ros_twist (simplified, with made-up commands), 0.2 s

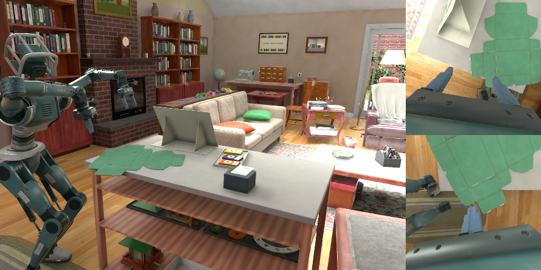R 408 -154 213, 19 18 -97, 96 -24 15, 0. L 495 297 269, 33 -11 -94, -28 -96 1, 90. Base. Camera 1056 -1677 608, -4 97 -26, 100 4 2

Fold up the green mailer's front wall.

right_twist: {linear: {x: 0.000, y: 0.000, z: 0.000}, angular: {x: 0.00, y: 0.00, z: 0.00}}
right_gripper: {position: 0.000}
left_twist: {linear: {x: -0.038, y: -0.167, z: -0.146}, angular: {x: 0.06, y: 0.20, z: 0.23}}
left_gripper: {position: 0.090}
cmd_vel: {linear: {x: 0.000, y: 0.000}, angular: {z: 0.00}}
